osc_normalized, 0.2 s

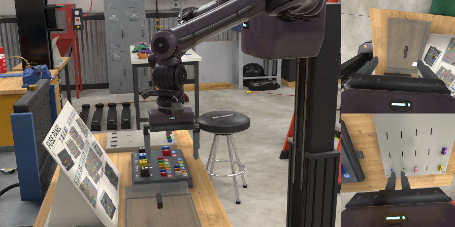R 361 -274 45, 0 0 -100, -12 -99 0, 14. L 475 314 163, 0 0 -100, 99 -12 0, 110. Base. Camera 697 1354 565, -20 -94 -26, -98 22 -3

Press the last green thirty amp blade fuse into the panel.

[-0.014, -0.091, -0.046, 0.000, 0.000, 0.000, 0.74, 0.000, -0.002, 0.001, 0.000, 0.000, 0.000, -1.00, 0.000, 0.000, 0.000]
